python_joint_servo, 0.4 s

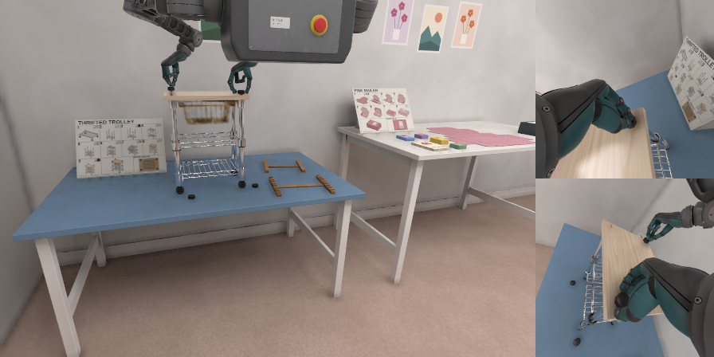R joints 119 25 -129 120 69 -26 48, 429 20 443, 1 -1 -100, 51 86 0, 37, tips 15 21 124, 24 73 126, 7 73 125, -10 40 66. L joints 97 27 -110 66 82 -107 144, 618 290 460, 1 -1 -100, 31 -95 2, 0, tips 15 -42 124, 24 -50 125, 6 -50 125, -10 -42 60. Torso joints 446. Base. Camera -856 325 529, 89 -30 -34, -31 -95 2
right.servo_j([2.069, 0.442, -2.246, 2.092, 1.212, -0.445, 0.845])
right.gripper.move(0.037)
right.move_thumb(0.015, 0.021, 0.124)
right.move_index(0.024, 0.073, 0.126)
right.move_middle(0.007, 0.073, 0.125)
right.move_ring(-0.010, 0.040, 0.066)
left.servo_j([1.699, 0.473, -1.925, 1.160, 1.433, -1.866, 2.519])
left.gripper.move(0.000)
left.move_thumb(0.015, -0.042, 0.124)
left.move_index(0.024, -0.050, 0.125)
left.move_middle(0.006, -0.050, 0.125)
left.move_ring(-0.010, -0.042, 0.060)
torso.move(0.446)
base.move(0.000, 0.000, 0.000)

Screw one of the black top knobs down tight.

right.servo_j([2.046, 0.453, -2.218, 2.108, 1.134, -0.510, 0.962])
right.gripper.move(0.025)
right.move_thumb(0.015, 0.023, 0.124)
right.move_index(0.024, 0.060, 0.126)
right.move_middle(0.007, 0.064, 0.125)
right.move_ring(-0.010, 0.041, 0.066)
left.move_thumb(0.016, -0.045, 0.123)
left.move_index(0.024, -0.049, 0.125)
left.move_middle(0.006, -0.048, 0.124)
left.move_ring(-0.010, -0.041, 0.060)
